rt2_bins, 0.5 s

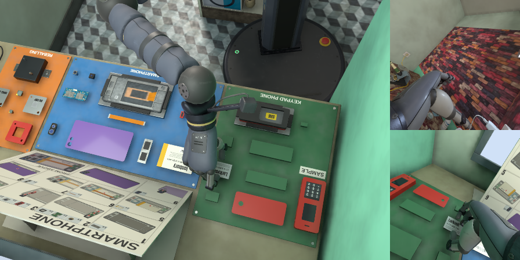R 614 -289 16, 8 23 -97, 95 -33 0, 19, tips 17 23 106, 17 71 107, 7 44 74, -10 40 66, -21 39 59. L 537 280 286, 89 -45 5, -41 -84 -36, 96, tips 15 12 123, 21 -106 124, 4 -106 125, -13 -107 122, -28 -104 102. Camera 822 -257 804, -36 -10 -93, 5 99 -13

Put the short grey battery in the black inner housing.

0 129 128 121 128 128 124 203 128 128 128 128 128 128 128 128 128 128 128 128 128 128 128 128 128 128 128 128 128 0 128 128 128 128 128 128 128 128 128 128 128 128 128 128 128
